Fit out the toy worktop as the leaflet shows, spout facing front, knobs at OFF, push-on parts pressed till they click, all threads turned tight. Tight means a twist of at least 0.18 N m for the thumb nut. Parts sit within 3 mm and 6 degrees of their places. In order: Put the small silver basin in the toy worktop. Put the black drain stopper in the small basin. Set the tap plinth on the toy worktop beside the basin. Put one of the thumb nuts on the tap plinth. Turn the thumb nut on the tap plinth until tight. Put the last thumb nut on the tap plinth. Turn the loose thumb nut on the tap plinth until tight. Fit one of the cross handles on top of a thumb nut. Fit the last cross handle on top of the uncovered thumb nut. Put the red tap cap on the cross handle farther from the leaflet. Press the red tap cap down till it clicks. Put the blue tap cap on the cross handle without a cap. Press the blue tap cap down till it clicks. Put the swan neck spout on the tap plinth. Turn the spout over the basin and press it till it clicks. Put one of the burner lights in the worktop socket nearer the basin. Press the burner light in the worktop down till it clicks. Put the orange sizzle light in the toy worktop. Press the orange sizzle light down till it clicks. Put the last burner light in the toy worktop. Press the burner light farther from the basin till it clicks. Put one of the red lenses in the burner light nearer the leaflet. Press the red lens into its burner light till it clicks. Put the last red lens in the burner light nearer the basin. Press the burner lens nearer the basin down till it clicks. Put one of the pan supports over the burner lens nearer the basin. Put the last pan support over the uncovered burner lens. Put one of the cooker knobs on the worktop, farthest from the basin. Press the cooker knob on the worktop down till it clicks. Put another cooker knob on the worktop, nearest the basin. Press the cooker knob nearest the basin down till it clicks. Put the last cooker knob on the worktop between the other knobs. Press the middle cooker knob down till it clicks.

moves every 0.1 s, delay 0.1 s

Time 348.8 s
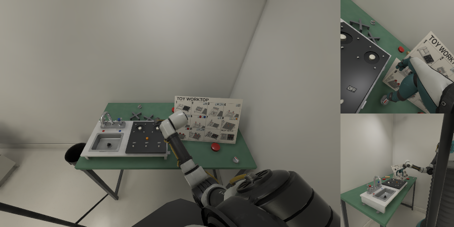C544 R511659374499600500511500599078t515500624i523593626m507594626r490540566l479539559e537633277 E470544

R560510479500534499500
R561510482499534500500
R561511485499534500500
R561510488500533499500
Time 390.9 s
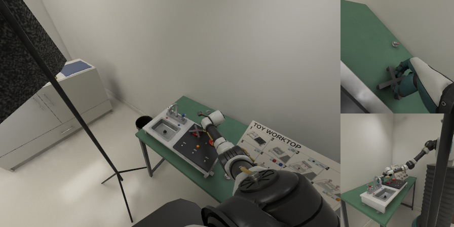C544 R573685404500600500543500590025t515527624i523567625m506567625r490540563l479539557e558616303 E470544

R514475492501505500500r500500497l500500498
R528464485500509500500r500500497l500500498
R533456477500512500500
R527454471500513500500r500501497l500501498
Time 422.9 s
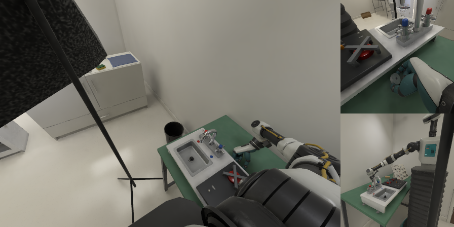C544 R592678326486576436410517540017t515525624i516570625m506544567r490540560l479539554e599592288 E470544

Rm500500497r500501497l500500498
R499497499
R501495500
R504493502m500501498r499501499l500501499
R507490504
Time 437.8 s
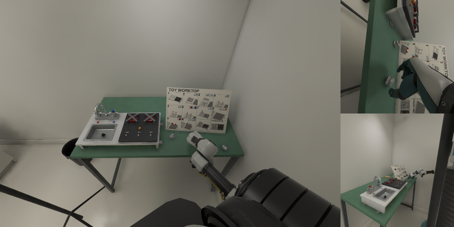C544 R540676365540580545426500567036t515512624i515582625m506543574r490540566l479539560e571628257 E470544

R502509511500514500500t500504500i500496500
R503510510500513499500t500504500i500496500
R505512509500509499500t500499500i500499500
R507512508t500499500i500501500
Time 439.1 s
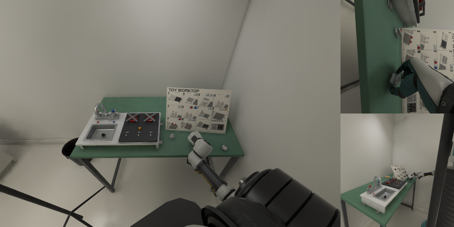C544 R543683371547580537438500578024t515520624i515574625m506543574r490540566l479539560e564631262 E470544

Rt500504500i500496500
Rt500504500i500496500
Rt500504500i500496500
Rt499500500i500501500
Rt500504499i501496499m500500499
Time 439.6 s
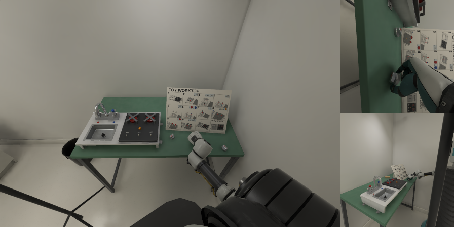C544 R544683371547580537438500578019t515523625i515571625m506543574r490540566l479539560e564631261 E470544

Rt500508498i501492498m500500497r500500497l501501498
Rt501511498i501489498
Rt501510498m500500497r500500497l501500497
R499497500t501510498i501490498m500500497r500500497l501500497
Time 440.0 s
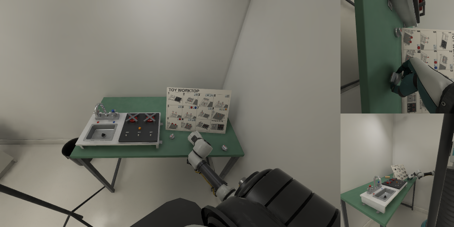C544 R544683371547580537438500578017t515525624i515569625m506543571r490540563l479539557e564631262 E470544

R499495500t501511498i501489498m500500497r500500497
R499491500m500500497r500500497l500500498
R499489499m500500497r500500497l500500498
R499486500498502504500
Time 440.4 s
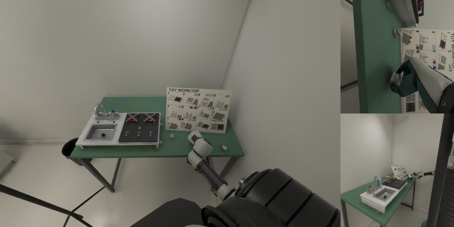C544 R543681371547580537438500578016t515526624i515569625m506544567r491540560l479539554e565631262 E470544

R500485501493504510500m500500497r500501497l500501498
R499485502487507518500
R498489502483509524500
R497492502481511528500m500501498r499501499l500501499
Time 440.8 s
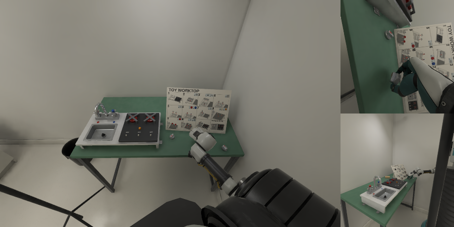C544 R543677371532592522445500583016t515526624i515569625m506544564r491541557l479540552e572626268 E470544

R497495502482511530500
R497496501483511531500
R498499500484511531500r500502499l500501499
R498499500485511532500
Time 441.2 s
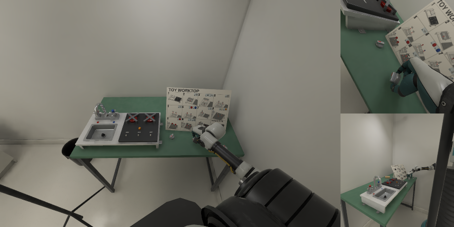C544 R541676370494600497458500591017t515526624i515569625m506545563r490542557l478541552e584616276 E470544

R498501500486511533500
R498501500488510532500
R498502499490510530500
R497502498491509529500
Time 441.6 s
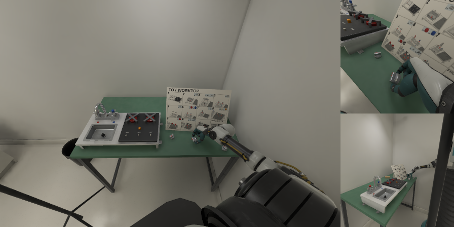C544 R539677370452587486471500596017t515526624i515569625m506545563r490543556l478542551e590609281 E470544

R498503498492509528500
R497503499493509527500
R497503499495508524500
R497505499497506519500
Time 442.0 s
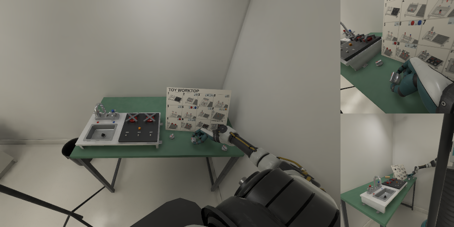C544 R537678370424563486482500598017t515526624i515569625m506545563r490543556l478542551e589608284 E470544

R497504499498504512500
R497502499499502506500
hold
hold
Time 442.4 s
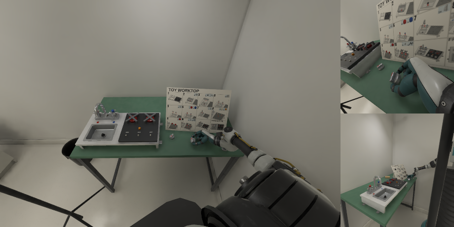C544 R536679370417554488486500599017t515526624i515569625m506545563r490543556l478542551e587610285 E470544

hold
R499502499
R499506499
R499507499
R499505499
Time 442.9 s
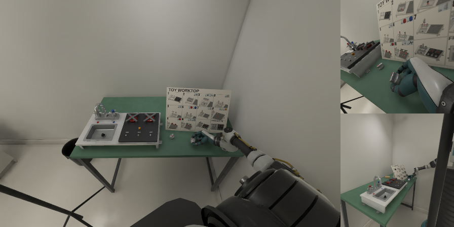C544 R536681370417554488486500599017t515526624i515569625m506545563r490543556l478542551e585612285 E470544

hold
hold
R499498500
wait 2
Rt500505499i501494499
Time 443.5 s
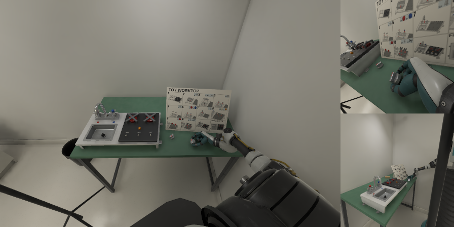C544 R536682370417554488486500599017t515526624i515569625m506545563r490543556l478542551e584612286 E470544

Rt500499500i500499500
Rt500498500i500502500
Rt500496500i500504500
Rt500490500i500511500m500499503r500499502l500499501
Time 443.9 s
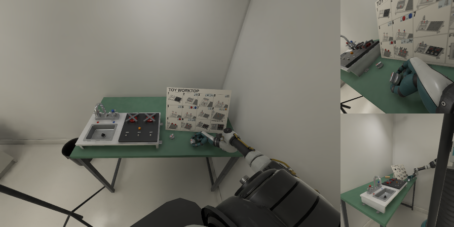C544 R536682370417554488486500599021t515523624i515572625m506545563r490543556l478542551e584612286 E470544

Rt500489500i500511500m500500506r500497503l500500503
Rt500492500i500506500m500500506r500498506l500499503
Rt500497500m500500506r500499504l501498506
Rm500500505r500500503
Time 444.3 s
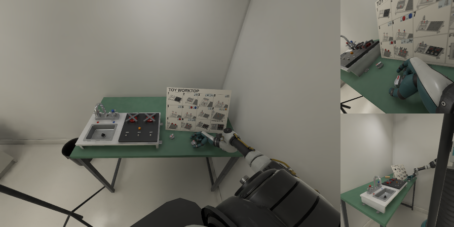C544 R536682370417554488486500599035t515513625i515581625m506544569r490540561l478541555e584612286 E470544

Rm500499504r500500502l500500503
R501497500m500500503r500500502l500500502
R505494500r500500502
R510491501r500500502
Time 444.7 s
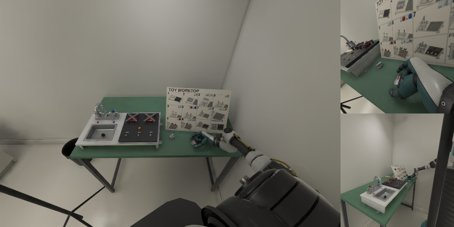C544 R537682370417554488486500599035t515513625i515581625m506544574r490540564l478540559e585611286 E470544

R513489502r500500502
R514488502r500500502
R515488501l501500501
R512490501
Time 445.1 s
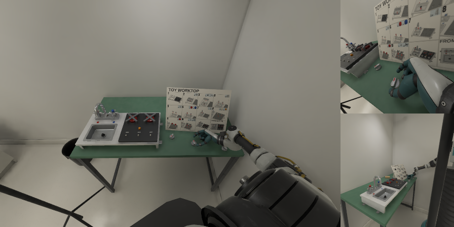C544 R543678370417554488486500599035t515513625i515581625m506544574r490540566l479540559e588608286 E470544

hold
hold
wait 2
R499498499t500498500i501504500m500500504
Rt500490501i503512501m499505523
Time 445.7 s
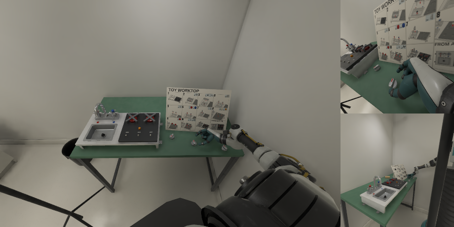C544 R545677371417554488486500599035t515513625i515581625m506544574r490540566l479540560e589607287 E470544

Rt500481500i505520500m498525543
Rt500478499i506520499m497548544
Rt500484498i506513498m499549528
Rm503540509
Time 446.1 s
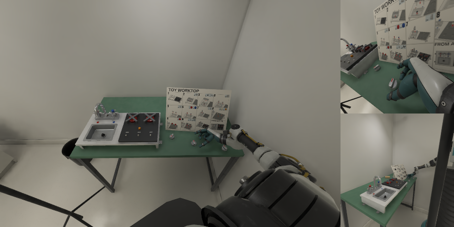C544 R545677371417554488486500599083t515492624i521602625m503576622r490540566l479540560e589606287 E470544

Rm503521500
Rm502511499
R499497500t500505501i500495501m501494499
R499487500t500516501i500488501m500488500
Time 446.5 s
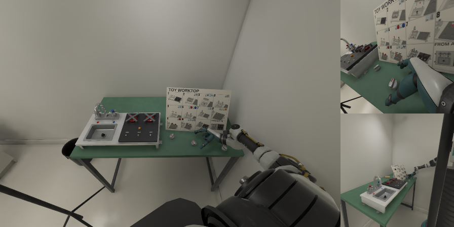C544 R545677371417554488486500599096t515488623i523605624m506606625r490540566l479540560e589606287 E470544

R499475498499499499500t500516501i500487500m500487500
R497464487493495498500t500513500i500489500m500487500
R494462475486492497500t500512500i500489500m500488500
R494476464478489493500t500514500i500487500m500488500
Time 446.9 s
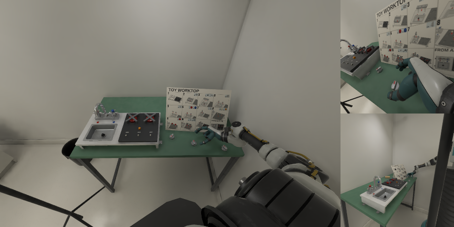C544 R544668368418555482482506598070t515505624i523590625m506589625r490540566l479540560e599595286 E470544

R498495460473489489500t500514500i500488500m500488500
R505509462471492484500t500511500i500488500m500488500
R511515466471496479500t500501500i500499500m500499500
R518517473475500475500t500505499i500497499m500498499r500500498l500500498
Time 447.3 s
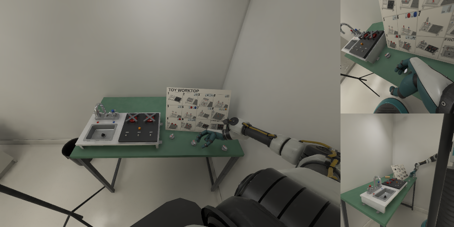C544 R545666352431555453475542587039t515520624i523575625m506574625r490540566l479540560e603588286 E470544

R522516479478504473500t500499500i500499500m500499500r499500500l500499500
R526513485483508470500t500504500i500495500m500495500r500500499l500500499
R527510492487512469500t500501501m500497501r500500501l500500501
R528506498493515469500t500503500i500499500m500499500
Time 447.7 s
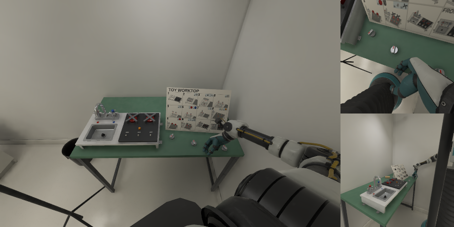C544 R555673344449563441502569572036t515522624i523573625m506572625r490540565l479539559e603589285 E470544

R529502503497517469500t500508498i500497499m500497499r500500499l500500499
R529497507501519469500t500500499i500499500m500499500r500500501l500499500
R528493511505520471500t500498500
R527489514509521473500m500501501r500500501l500500501
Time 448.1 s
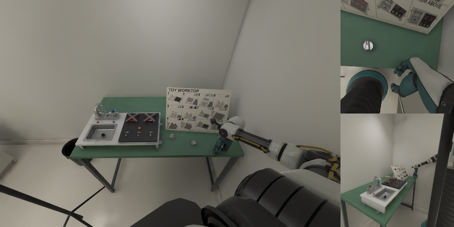C544 R567674346465578449545562564030t515526623i523570625m506570625r490540566l479539559e602591283 E470544

R526486515512521474500
R523483516516521476500
R521481517519521478500
R519481517521521480500
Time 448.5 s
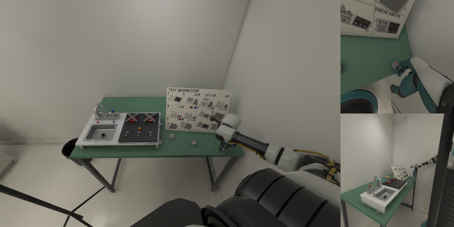C544 R578670353482594472578531554033t515523624i523571625m506571626r490540566l478539560e601596281 E470544

R517485516522520483500
R511499511516514488500
R506512505509508493500
R501513502
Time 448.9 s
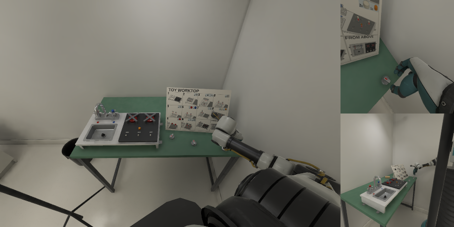C544 R585667359499600498592502538033t515523624i523571625m506571626r490540566l478539560e594607276 E470544

R499506501502500499500
hold
hold
hold
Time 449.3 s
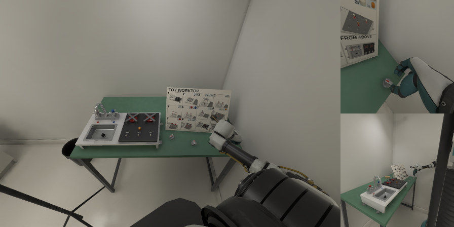C544 R585670360500600500593500537033t515523624i523571625m506571626r490540566l478539560e592610275 E470544

R499505499500498500500t500505500i500496500m500495500
R499511500500496500500
R499516499499494500500i500496500
R499515500500494500500t500503500i500499500m500498499r500500499
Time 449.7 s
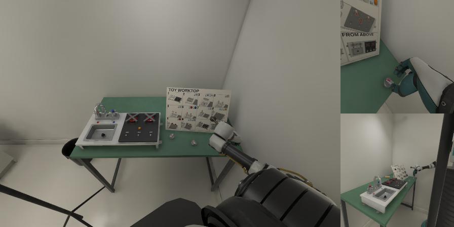C544 R585674360500600500591500542025t515527624i523567625m506566626r490540566l478539560e591612274 E470544

R499516500t500501500i500499500m500499500
R500516500t500502499i500498499m500497499
R499513500t500499500i501500500m500501500
R499508500t500499500i501500500m500501500
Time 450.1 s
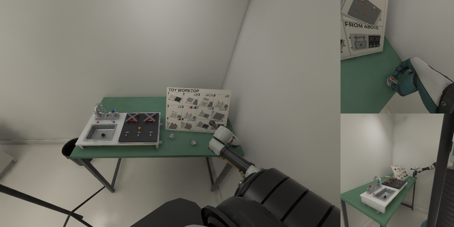C544 R585680360500600500590500545021t515529624i523565625m506564625r490540566l478539560e587615272 E470544

Ri500500501
R499500500
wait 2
Rt500504500i500494499m500495500
hold
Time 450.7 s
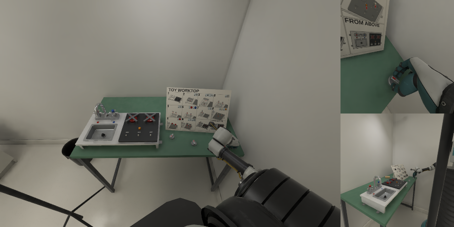C544 R585681360500600500590500545023t515528624i524565626m506566625r490540566l478539560e586616272 E470544

Ri500495500m500495500
Rt500503500i500496500m500495500
Rt500503500i500496500m500495500
Ri500495500m500495500
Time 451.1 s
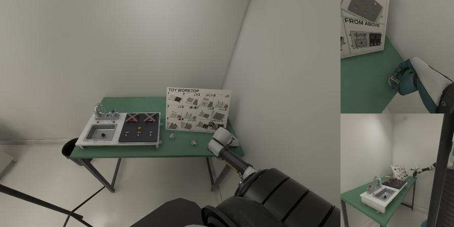C544 R585681360500600500590500544012t515532624i524558625m506559625r490540566l478539560e586616272 E470544

Rt500499500i500499500m500495500
Rt500503499m500499499
Rt501509497i499498498m500498498r500500498l501500498
Rt501514496i499495498m500497497r500500497
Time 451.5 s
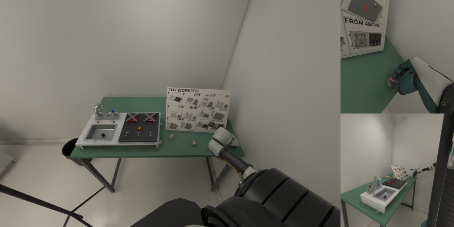C544 R585681360500600500590500544010t515532624i524557625m506556625r490540566l478539560e586616272 E470544

R499498500i499494498m499495498l501500497
R499495500t501511497m499495498r500500497l501500497
R496490500r500500497
R481481501500502500500l500500498
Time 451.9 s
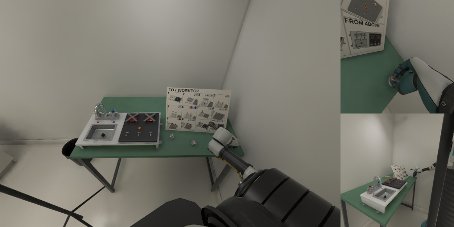C544 R585680360500600500590500544008t515534624i524557625m506557625r490540562l479539556e587616272 E470544

R463475503500504500500r500500497l500500498
R448476505500506500500
R442482505500506500500r500501497l500501498
R439486505499506500500
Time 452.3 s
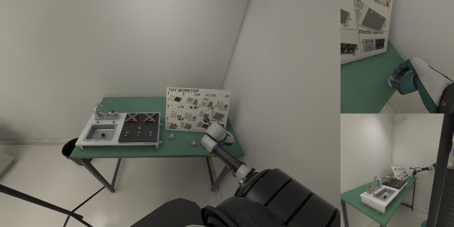C544 R571672361500600500592500539008t515534624i524557625m506557625r490540559l479539554e573624275 E470544

R440487505499507500500
R440487506500507500500r499501499l500501498
R441487505500507500500
R440486505500506500500
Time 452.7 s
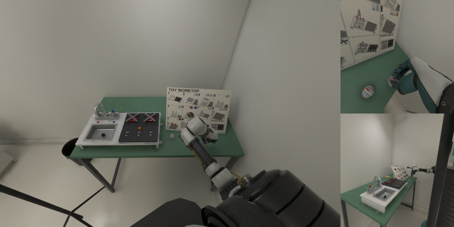C544 R549668363500600500595500531008t515534624i524557625m506557625r490541557l478541552e547631280 E470544

R440486505500507500500t500510497r500501499l500501499
R442487505500507500500
R442487504500507500500
R442487504500506500500
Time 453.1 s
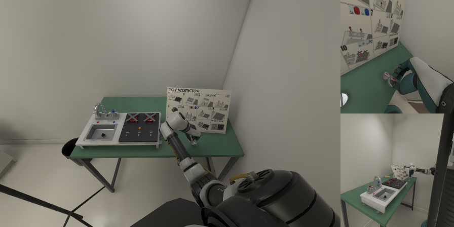C544 R526663365500600500598500522008t515534624i524557625m506557625r490542556l478542551e524629285 E470544

R441486504500506500500
R441486504500506500500
R441486504500507501500
R441487504500507501500
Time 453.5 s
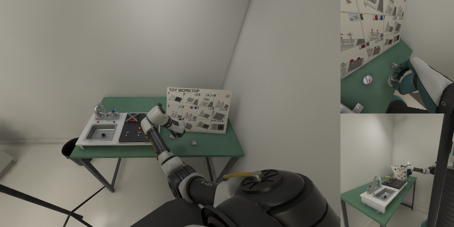C544 R504658367500600499599500514008t515534624i524557625m506557625r490542556l478542551e505621291 E470544

R442487504500507500500
R441487504501506500500
R442488504501506501500
R454495503500505501500
